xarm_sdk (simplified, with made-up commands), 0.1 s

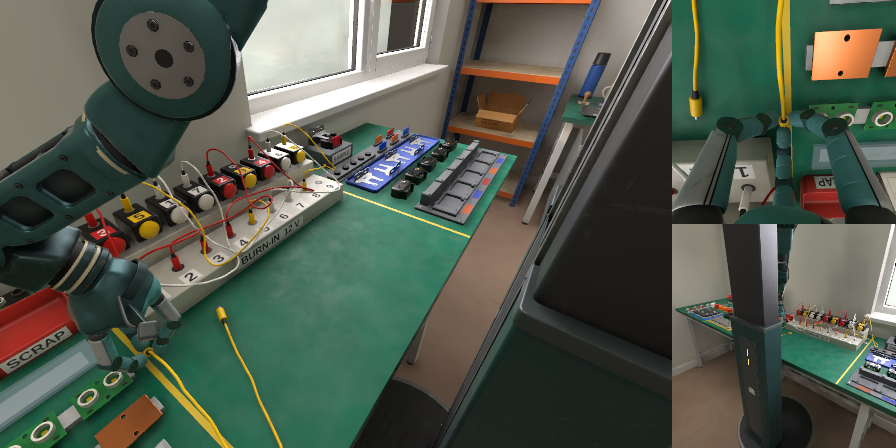R 329 256 30, 0 0 -100, 52 85 0, 12, tips 0 -15 152, 12 7 152, -12 7 152. Base. Camera -44 304 442, 48 -66 -58, -80 -59 2
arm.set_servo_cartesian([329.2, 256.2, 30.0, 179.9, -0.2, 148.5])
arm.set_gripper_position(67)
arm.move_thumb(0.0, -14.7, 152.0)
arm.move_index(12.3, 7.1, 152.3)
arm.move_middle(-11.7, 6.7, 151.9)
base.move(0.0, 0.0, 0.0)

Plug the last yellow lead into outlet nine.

arm.set_servo_cartesian([328.8, 256.0, 30.4, 179.8, -0.1, 148.4])
arm.set_gripper_position(0)
arm.move_thumb(0.0, -11.6, 150.6)
arm.move_index(8.1, 4.6, 150.0)
arm.move_middle(-10.2, 6.0, 151.4)
base.move(-0.1, 0.0, 0.0)
